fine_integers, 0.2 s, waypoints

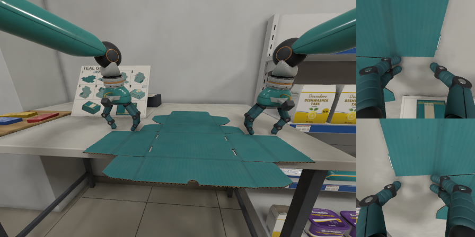R 640 -242 18, 17 2 -99, 0 100 2, 61, tips 0 -40 145, 12 38 147, -12 38 147. L 632 251 19, 16 1 -99, -3 100 0, 60, tips 0 39 145, 12 -38 146, -12 -38 147. Base. Head 5 18. Camera 195 9 192, 95 9 -30, 9 -100 0
63992,-24249,1845,36,29735,331,6068,0,-3958,14534,1152,3838,14687,-1151,3800,14673,63198,25096,1894,-380,29767,100,5951,0,3902,14533,1152,-3767,14626,-1151,-3751,14668,0,0,0,911,3082

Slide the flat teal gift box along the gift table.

61983,-24232,1245,-52,29876,261,6097,0,-3978,14538,1152,3843,14724,-1151,3756,14660,61393,25095,1667,-335,29843,138,6113,0,3918,14534,1152,-3849,14652,-1152,-3776,14671,59,21,0,906,3086
